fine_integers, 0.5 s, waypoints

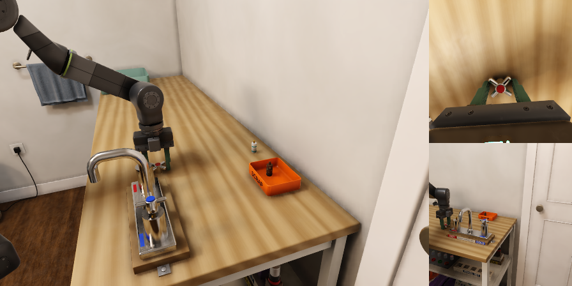R 535 -290 836, 0 0 -100, 71 -70 0, 50. Camera 22 -834 1262, 76 49 -44, 52 -85 -5
53498,-29048,83618,28937,12176,45,4985

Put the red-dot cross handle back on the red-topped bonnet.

53496,-29126,83634,28956,12186,33,20
